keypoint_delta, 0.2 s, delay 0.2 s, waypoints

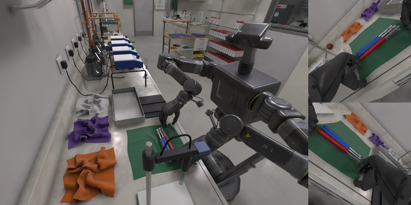R 92 531 568, -4 100 -1, -94 -4 -34, 30, tips 14 23 125, 21 67 126, 4 68 125, -12 68 122, -28 71 109. L 157 531 355, -4 100 -1, 98 4 20, 47, tips 15 -15 124, 21 -77 126, 4 -77 125, -13 -77 122, -28 -80 109. Base. Camera 547, 1 57 82, 100 -2 0

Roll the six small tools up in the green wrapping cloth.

R498502500485499494515501506t501509500i500491500m500492500r500492500l500491500 L497500498484500497512500503t500494500i500510500m500508500r500509500l500506500 B500500500
